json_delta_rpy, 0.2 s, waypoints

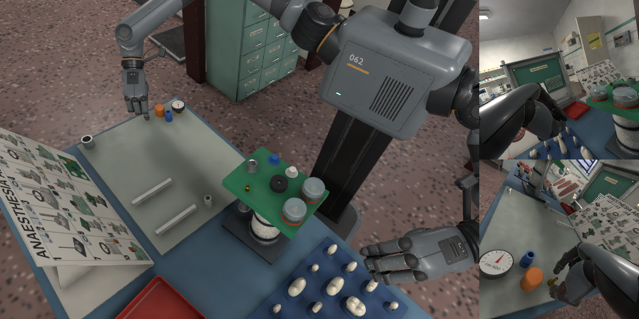R 434 -563 37, 2 5 -100, 71 70 5, 10, tips 17 27 123, 25 65 125, 6 44 75, -13 40 67. L 529 177 235, 23 -53 -82, -84 32 -44, 0, tips 15 -38 123, 24 -49 124, 6 -50 124, -13 -51 121. Base. Camera 849 101 723, -53 -35 -77, -62 78 7

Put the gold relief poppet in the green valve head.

{"right": {"rotation": {"roll": 0.0, "pitch": 0.0, "yaw": -0.1}, "grip": 0.08, "thumb": {"thumb_x": 0.0, "thumb_y": 4.0, "thumb_z": 0.0}, "index": {"index_x": 0.0, "index_y": -3.0, "index_z": 0.0}, "middle": {"middle_x": 0.0, "middle_y": 0.0, "middle_z": 0.1}, "ring": {"ring_x": -0.2, "ring_y": 0.1, "ring_z": -0.6}}, "left": {"position": {"x": 0.3, "y": 0.2, "z": -0.2}, "rotation": {"roll": 0.0, "pitch": -0.1, "yaw": -0.1}, "thumb": {"thumb_x": 0.5, "thumb_y": -2.9, "thumb_z": -0.2}, "index": {"index_x": 0.0, "index_y": -2.0, "index_z": 0.0}, "middle": {"middle_x": 0.0, "middle_y": 0.1, "middle_z": -0.7}, "ring": {"ring_x": -0.5, "ring_y": -0.6, "ring_z": 0.0}}, "base": {"forward": -0.1, "left": 0.0, "turn_left": 0.0}}
